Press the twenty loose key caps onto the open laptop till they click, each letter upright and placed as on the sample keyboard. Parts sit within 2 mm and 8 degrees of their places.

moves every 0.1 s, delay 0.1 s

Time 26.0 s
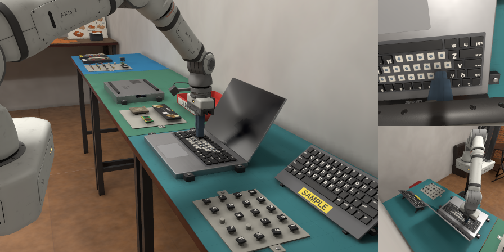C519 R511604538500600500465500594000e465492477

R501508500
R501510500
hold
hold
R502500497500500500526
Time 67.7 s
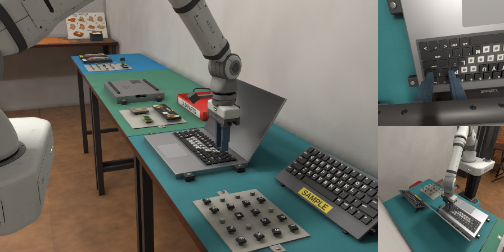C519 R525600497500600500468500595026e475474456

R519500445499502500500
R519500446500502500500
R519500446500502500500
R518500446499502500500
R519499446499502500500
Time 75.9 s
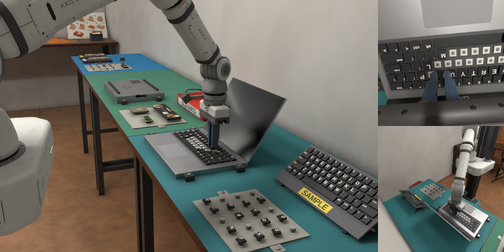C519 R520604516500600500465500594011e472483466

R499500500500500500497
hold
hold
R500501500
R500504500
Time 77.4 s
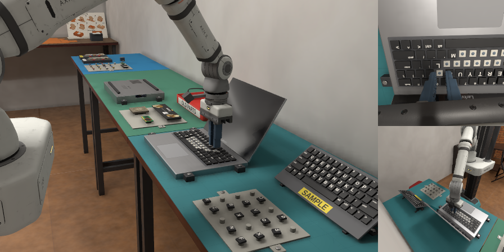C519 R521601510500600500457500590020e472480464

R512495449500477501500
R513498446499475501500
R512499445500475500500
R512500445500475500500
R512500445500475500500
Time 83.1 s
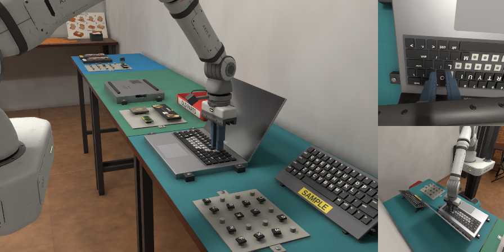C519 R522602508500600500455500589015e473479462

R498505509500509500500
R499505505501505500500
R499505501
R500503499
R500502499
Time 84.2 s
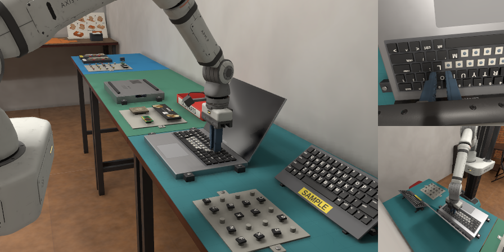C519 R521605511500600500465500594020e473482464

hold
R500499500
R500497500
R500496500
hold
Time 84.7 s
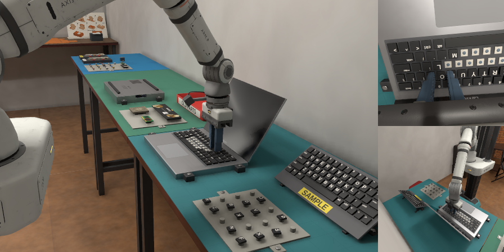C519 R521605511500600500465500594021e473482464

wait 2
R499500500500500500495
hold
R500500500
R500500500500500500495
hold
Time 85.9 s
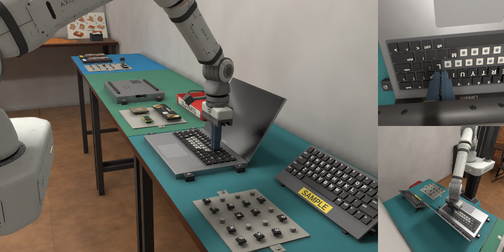C519 R521604511500600500465500594002e473482464

R500501500
R500504500
R500507500
R500509500
R500510499
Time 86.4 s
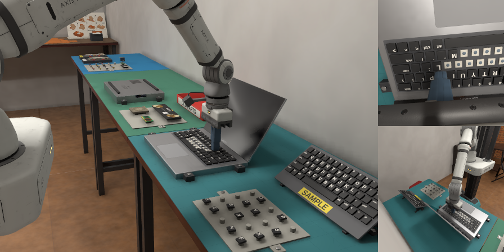C519 R521605512500600500465500594000e473483465

hold
hold
R501500496500500500526
R502491491
R505485479500502500500
R507483467500503500500
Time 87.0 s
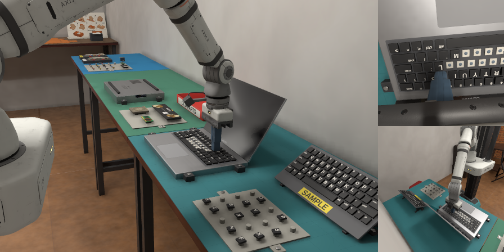C519 R522604510500600500465500594002e473481463

R510489455500503500500
R513495447499504500500
R514498443499504500500
R513499442500504500500
R514499442500504500500
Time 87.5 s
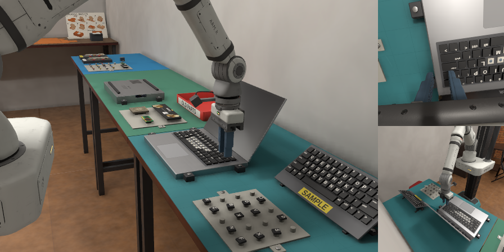C519 R527600487500600500471500596026e477471451

R514500441500504500500
R514500442500504500500
R513500442499505500500
R513499442499505500500
R514499442500504500500
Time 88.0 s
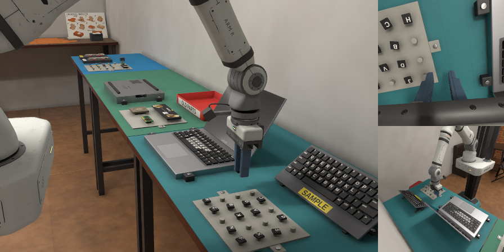C519 R533600457500600500478500598026e483466434

R514500442500504500500
R513501442499504500500
R513502443499504500500
R513504444500504500500
R511510453500504500500
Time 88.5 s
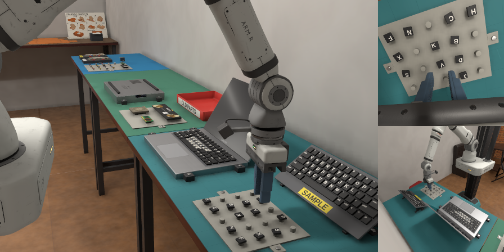C519 R540600427500600500485500599026e487465416

R508515464499503500500
R505516480499502500500
R503515491
R501511498
R500507500
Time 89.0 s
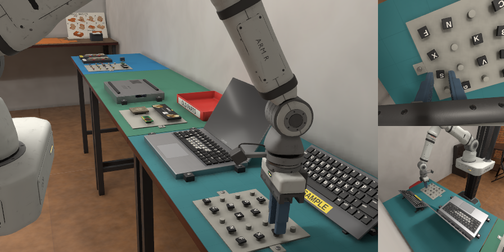C519 R544606410500600500490500600026e492471407

hold
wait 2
R500499500500500500495
hold
hold
R499500500
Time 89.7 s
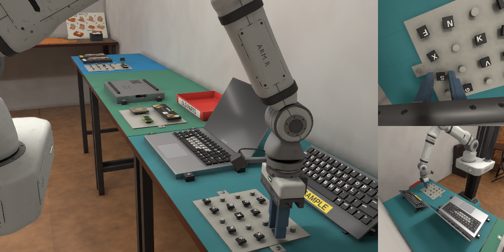C519 R544608410500600500490500600025e493472407

R499500500500500500495
hold
R500500500500500500495
hold
hold
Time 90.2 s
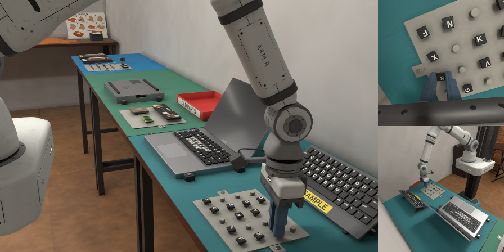C519 R543608410500600500490500600015e493472407

hold
R500498500
R500495500
R499491503500499500500
R497489507
R495490515500498500500
R493491522500497500500
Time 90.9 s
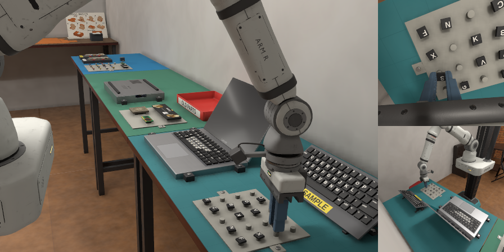C519 R543606411500600500489500599015e491470407

R491492530500497500500
R488494536500498500500
R486497544500498500500
R484498551500497500500
R483499555501497500500
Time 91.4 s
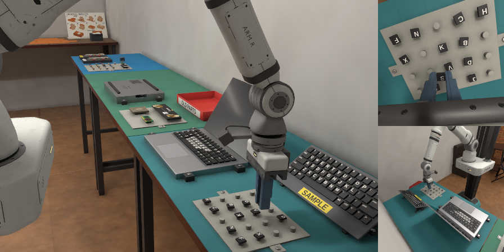C519 R538602428500600499485501599015e488466418

R482500555501497500500
R482500555
R483500555500498500500
R483500556500497500500
R483500555500497500500
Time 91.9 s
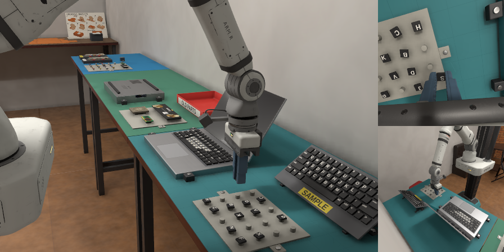C519 R531602454500600500481500598015e482466435

R483500555501497500500
R483500555501497500500
R482500555
R482499555500498500500
R483499555500497500500
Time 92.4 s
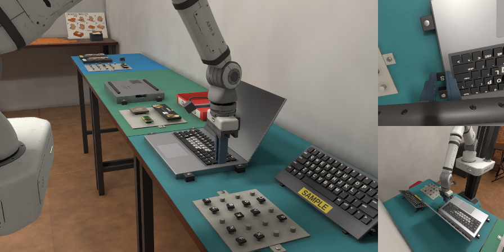C519 R521602486500600500476500597015e475470451

R483500555500497500500
R483500556501497500500
R483500556501497500500
R484500553501497500500
R485500548500498500500
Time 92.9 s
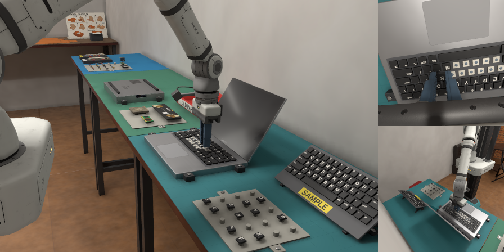C519 R513602515500600500471500596015e468477466

R486501541500498500500
R489501535500497500500
R491502528501497500500
R493503522501498500500
R495504515
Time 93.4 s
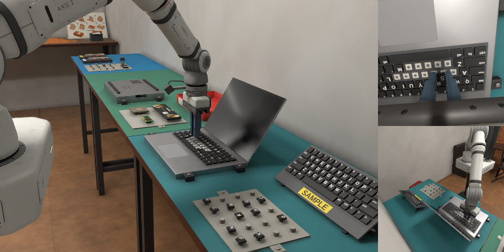C519 R507602535500600500466500594015e463487476

R497505509500499500500
R499505504
R500505501
R500504500
hold
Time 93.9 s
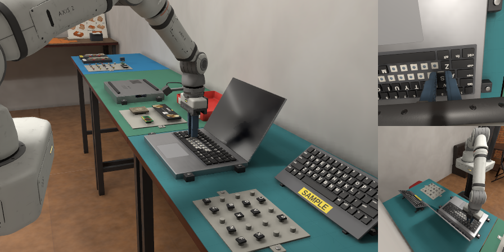C519 R505605540500600500465500594015e462491479

hold
R500500500500500500510
R500500500500500500506
hold
hold
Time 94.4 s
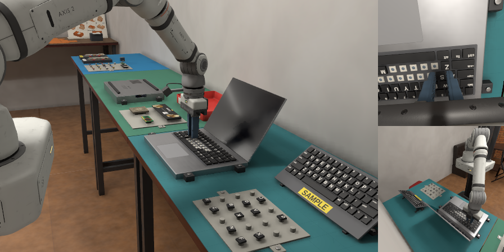C519 R505605540500600500465500594019e462491479

hold
R500498500
R500496500
hold
hold
hold
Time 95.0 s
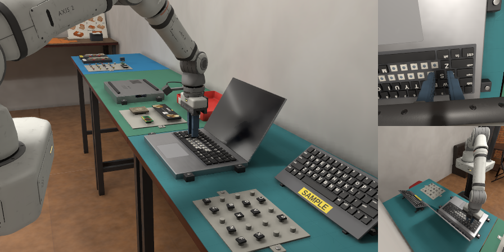C519 R505604540500600500465500594021e462491478

R500500500500500500495
hold
hold
R500500500500500500495
hold
R500500500500500500497
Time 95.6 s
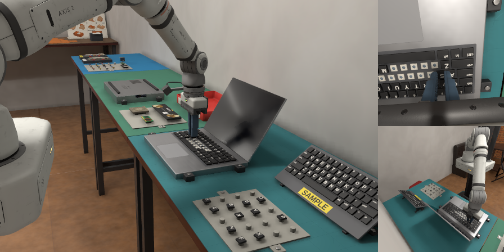C519 R505604540500600500465500594011e462491478

hold
R500499500500500500497
hold
hold
R500501499
R500503500
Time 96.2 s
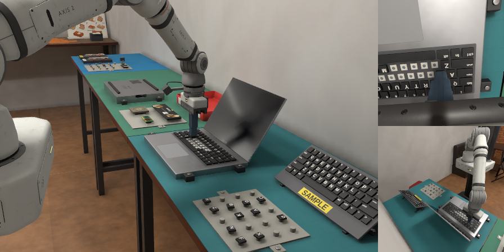C519 R505604540500600500465500594000e462491478

R499506500
R499508500
R499509500
R499510499
hold
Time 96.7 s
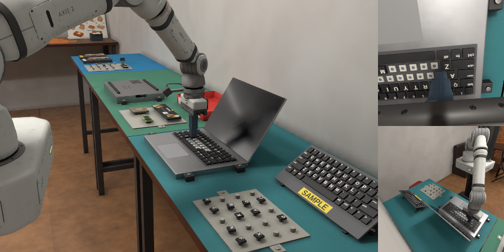C519 R505605540500600500465500594000e462492479

hold
R500500496499500501526
R502491491
R506485480500501500500
R509483468
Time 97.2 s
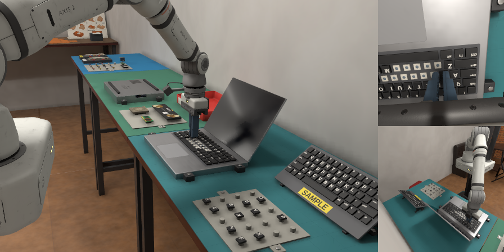C519 R506603538500600500465500594011e463490478

R511489458500501500500
R514495452500502500500
R515498449500502500500
R514499449500502500500
R514499449499502500500
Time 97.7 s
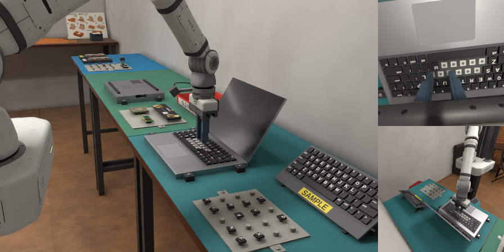C519 R512600514500600501468500595026e467477467

R514500449499502500500
R515500449500502500500
R515500449500502500500
R514499449500502500500
R514499450499502500500
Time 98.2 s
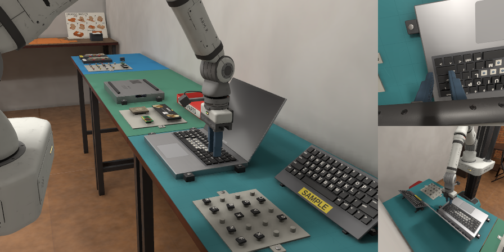C519 R520600488500600500471500596026e473469454

R514500449499502500500
R515500449500502500500
R515500449500502500500
R515500449500502500500
R515501450499502500500
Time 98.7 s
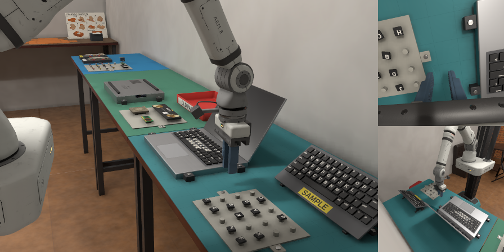C519 R527600462500600501475500597026e479465439

R514504451499502500500
R512510457500502500500
R509515466500502500500
R506516480
R503515491
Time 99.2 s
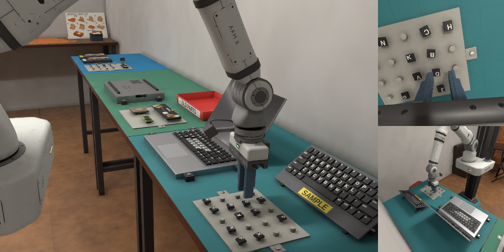C519 R533604440500600500478500598026e485466426

R501510498
R500506500
R500502500
R499501500
hold
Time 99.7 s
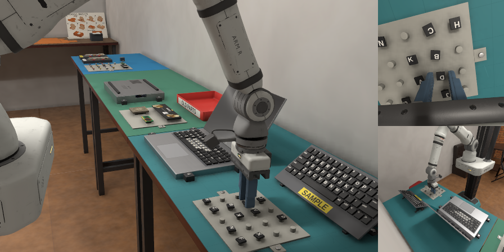C519 R533608439500600500478500598026e488469425

hold
R500500500500500500495
hold
R500499500500500500495
R500499500500500500495
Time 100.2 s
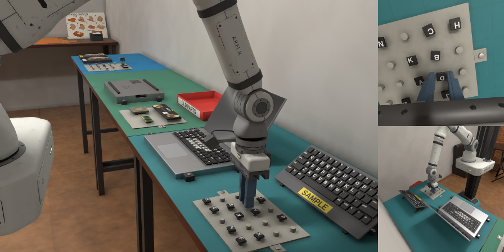C519 R533608439500600500478500598019e488469425

R500500500500500500495
R500500500500500500495
hold
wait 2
R500497500
R500493501
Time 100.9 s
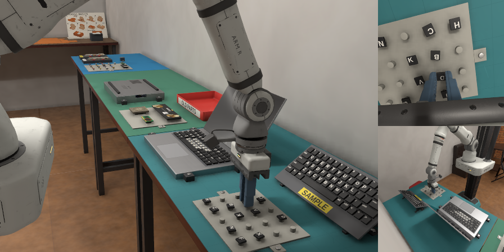C519 R533608439500600500478500598015e488469425

R498490505500499500500
R497489510
R495490517500499500500
R494491523500499500500
R491494530500498500500
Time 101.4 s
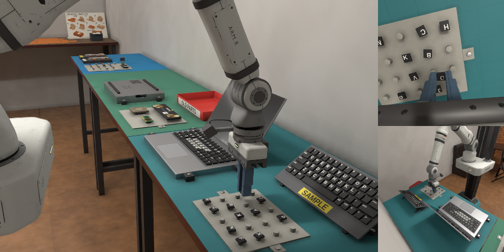C519 R532603444500600500477500597015e485466427

R489496536500498500500
R487498543500498500500
R487499548
R486500550500498500500
R486500551
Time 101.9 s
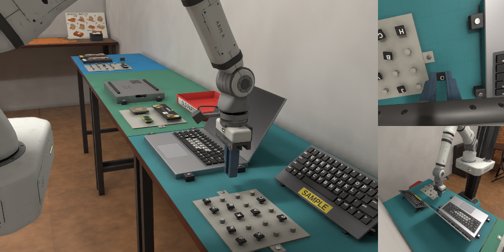C519 R526602465500600500474501597015e480466438

R485499551501498500500
R485499550
R485500550500498500500
R486500550
R486500551500498500500
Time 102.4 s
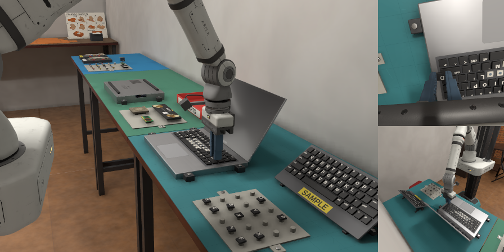C519 R519602491500600499471501596015e474470453

R486500550
R485500550501498500500
R485500550
R487500546501498500500
R488500541
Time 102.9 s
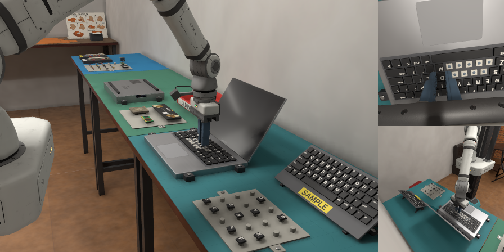C519 R512602517500600500468500595015e468477466

R490501535500499500500
R492501529500498500500
R494503522
R495503516
R497505511
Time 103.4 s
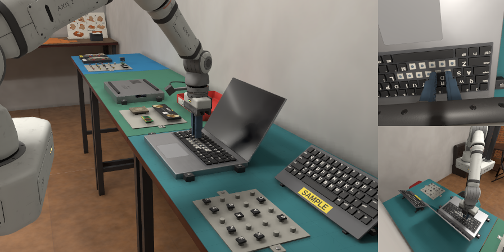C519 R508602532500600500466500594015e464485475

R499505507500499500500
R499506502
R500504500
R500502500
hold
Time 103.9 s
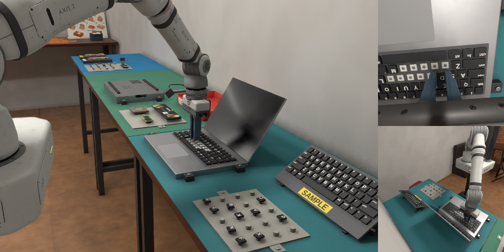C519 R507605535500600500465500594015e464489477

R500500500
hold
R500500500500500500510
R500500500500500500506
hold
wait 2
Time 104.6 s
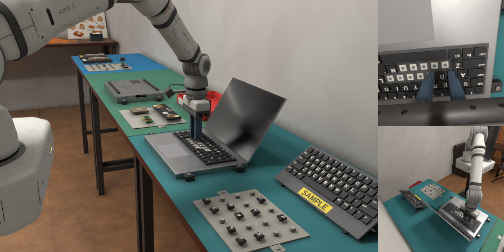C519 R507605535500600500465500594024e464489477

R499498499
R499496499
hold
hold
hold
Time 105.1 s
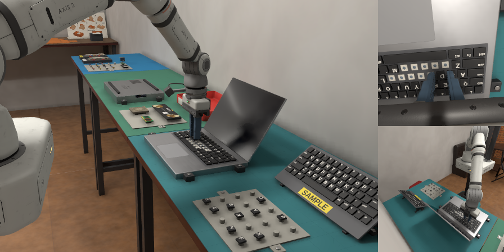C519 R507604535500600500465500594021e463488476

R500500500500500500495
hold
hold
R500500500500500500495
hold
R500499500500500500497
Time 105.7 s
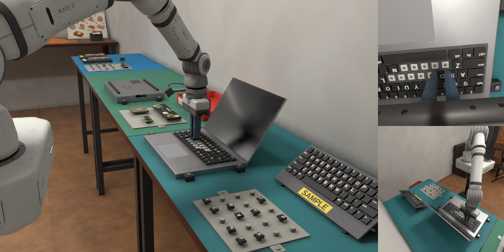C519 R507604535500600500465500594011e463488476

hold
R500499500500500500497
R500500500
hold
hold
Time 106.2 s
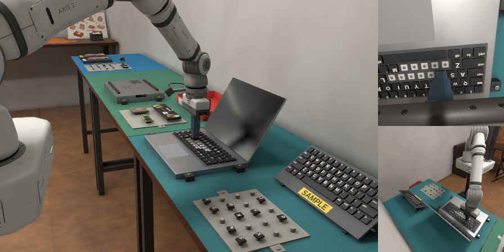C519 R507604535500600500465500594000e463488476

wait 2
R500502500
R500503500
R500503500500502500500
R500501500500504500500
R500501500500505500500
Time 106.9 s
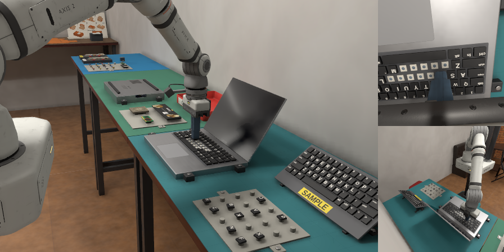C519 R507605535500600500467500594000e464489477

R500501500500505500500
hold
hold
hold
R499499499500501500521
R499497499
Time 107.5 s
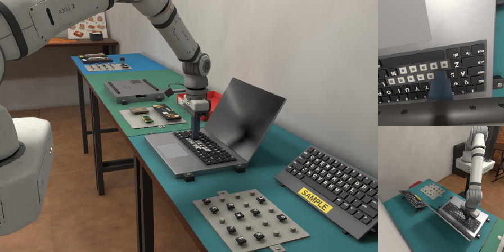C519 R507605535500600500472500596000e464489477

R500496500
hold
hold
hold
hold
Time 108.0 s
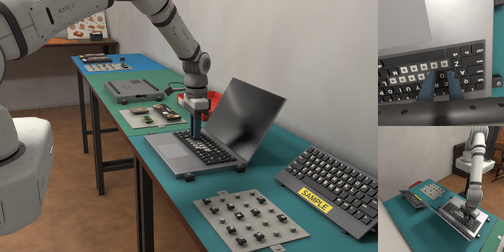C519 R507604535500600500472500596021e463488476

hold
R500500500500500500495
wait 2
R500500500500500500495
hold
R500500500500500500497
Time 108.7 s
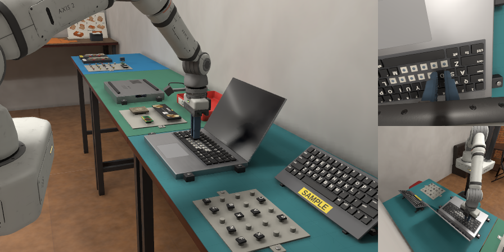C519 R507604535500600500472500596011e464488476

hold
R499499500500500500497
hold
hold
R500502500
